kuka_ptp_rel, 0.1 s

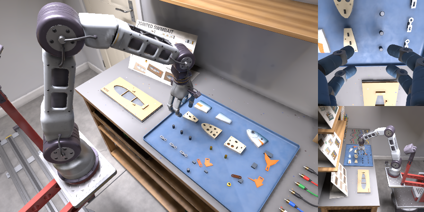R joints 24 17 109 0 54 155, 759 -202 140, 0 0 -100, -100 0 0, 52, tips 18 -34 147, 18 34 147, -18 34 147, -18 -34 146. Torso joints 303. Base. Camera 290 -616 806, 44 54 -72, 70 -71 -9

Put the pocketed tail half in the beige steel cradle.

PTP_REL {A1 -0.07, A2 0.25, A3 -0.07, A4 0.00, A5 -0.19, A6 -3.93}
GRIP(52.2)
